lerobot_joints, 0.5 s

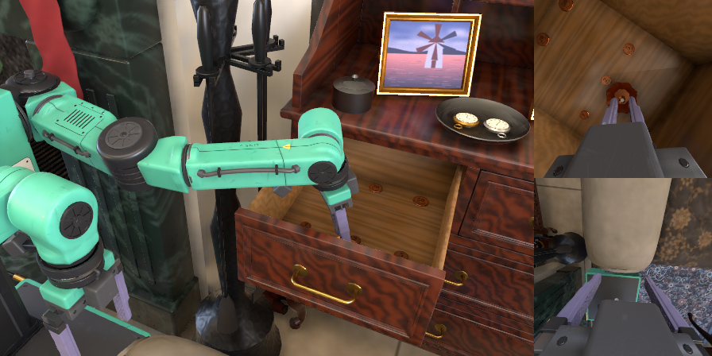R joints 99 37 -87 122 101 -94 85, 392 -50 107, 0 0 -100, 0 -100 0, 80. L joints 85 -17 73 40 -80 -81 17, 619 324 70, 21 17 -96, 63 -78 0, 19. Torso joints 424. Camera 746 -284 648, -34 73 -60, 91 42 0
{"right_j1.pos": 99.4, "right_j2.pos": 37.1, "right_j3.pos": -86.8, "right_j4.pos": 122.0, "right_j5.pos": 101.1, "right_j6.pos": -93.6, "right_j7.pos": 85.4, "right_grip.pos": 100, "left_j1.pos": 85.1, "left_j2.pos": -16.6, "left_j3.pos": 73.1, "left_j4.pos": 39.8, "left_j5.pos": -79.6, "left_j6.pos": -81.2, "left_j7.pos": 17.3, "left_grip.pos": 24, "t1.pos": 424.0}

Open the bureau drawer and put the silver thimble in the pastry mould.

{"right_j1.pos": 99.4, "right_j2.pos": 37.1, "right_j3.pos": -86.8, "right_j4.pos": 122.0, "right_j5.pos": 101.1, "right_j6.pos": -93.6, "right_j7.pos": 85.4, "right_grip.pos": 100, "left_j1.pos": 95.7, "left_j2.pos": -17.3, "left_j3.pos": 69.3, "left_j4.pos": 35.7, "left_j5.pos": -79.3, "left_j6.pos": -93.0, "left_j7.pos": 22.4, "left_grip.pos": 58, "t1.pos": 423.9}
